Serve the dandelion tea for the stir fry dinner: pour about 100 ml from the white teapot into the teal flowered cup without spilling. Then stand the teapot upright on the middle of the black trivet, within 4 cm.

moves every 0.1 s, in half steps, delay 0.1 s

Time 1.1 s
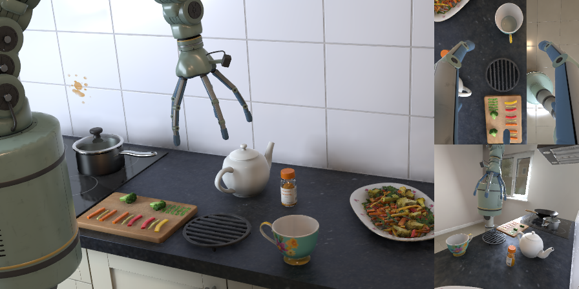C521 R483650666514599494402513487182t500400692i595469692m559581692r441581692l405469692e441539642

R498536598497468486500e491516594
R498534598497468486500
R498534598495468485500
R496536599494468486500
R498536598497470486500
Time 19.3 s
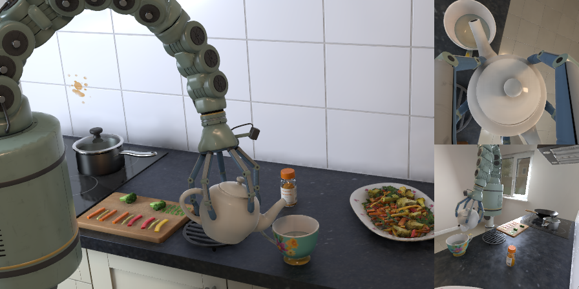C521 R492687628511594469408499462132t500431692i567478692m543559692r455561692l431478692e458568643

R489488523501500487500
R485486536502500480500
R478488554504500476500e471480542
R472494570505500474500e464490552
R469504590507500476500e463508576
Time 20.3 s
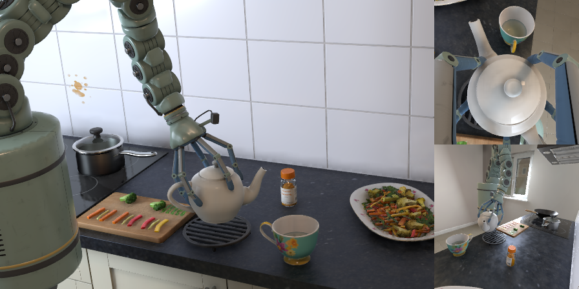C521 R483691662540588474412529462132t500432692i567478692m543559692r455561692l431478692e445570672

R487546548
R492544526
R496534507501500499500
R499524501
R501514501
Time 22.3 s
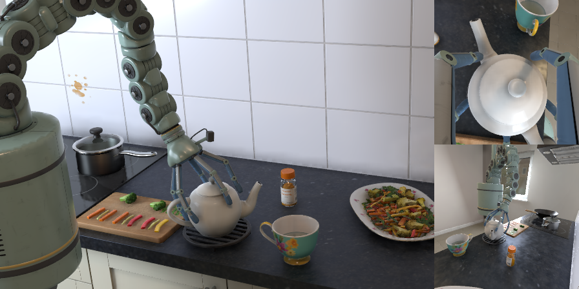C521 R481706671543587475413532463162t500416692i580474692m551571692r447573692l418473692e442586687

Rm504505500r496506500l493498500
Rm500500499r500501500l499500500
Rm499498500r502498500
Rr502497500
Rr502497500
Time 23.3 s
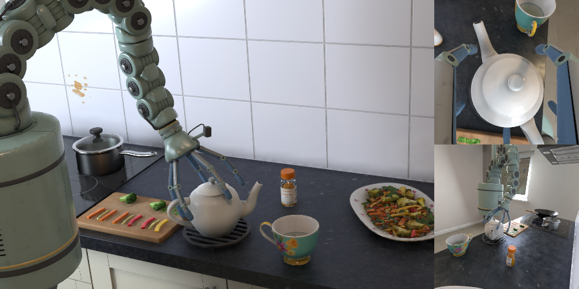C521 R479702673543587475413532462172t500407692i588471692m554575692r446574692l412471692e441583687

R465434516
R465424519
R466422521
R469432518
R473444513
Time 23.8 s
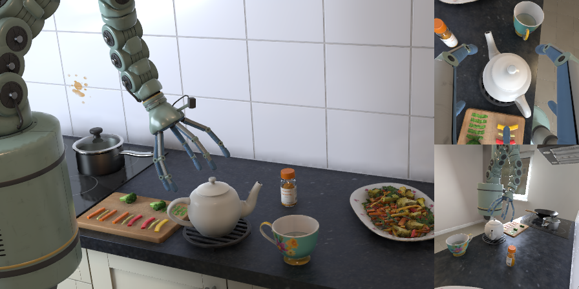C521 R470682678543587475413532462172t500407692i588471692m554575692r446574692l412471692e431563685

R483460512
R490476507e486480503
Re492490506
R499496501
hold
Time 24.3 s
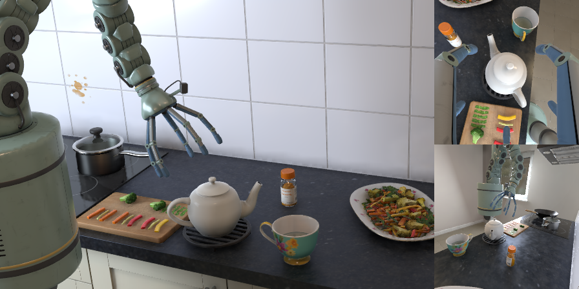C521 R467676679543587475413532462172t500407692i588471692m554575692r446574692l412471692e428557684

hold
hold
hold
hold
hold
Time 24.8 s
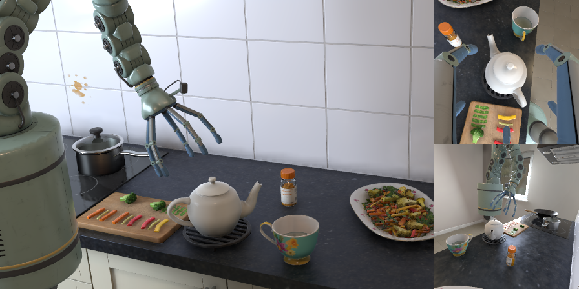C521 R467675680543587475413532462172t500407692i588471692m554575692r446574692l412471692e428557684

hold
hold
hold
hold
hold
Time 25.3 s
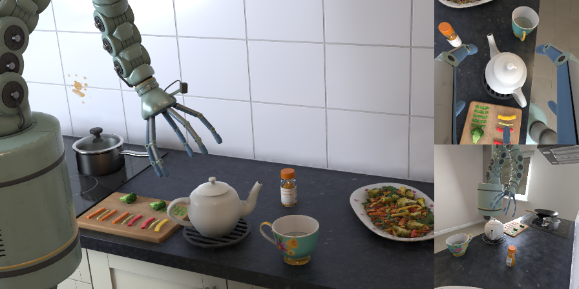C521 R467675680543587475413532462172t500407692i588471692m554575692r446574692l412471692e428557684

hold
hold
hold
hold
hold
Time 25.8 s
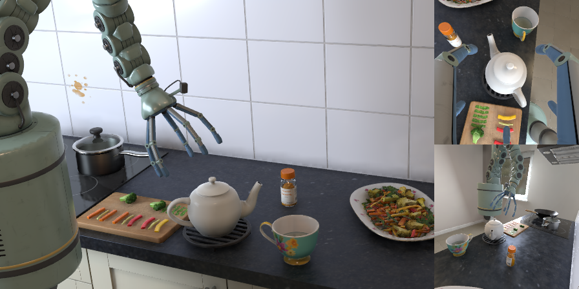C521 R467675680543587475413532462172t500407692i588471692m554575692r446574692l412471692e428557684

done
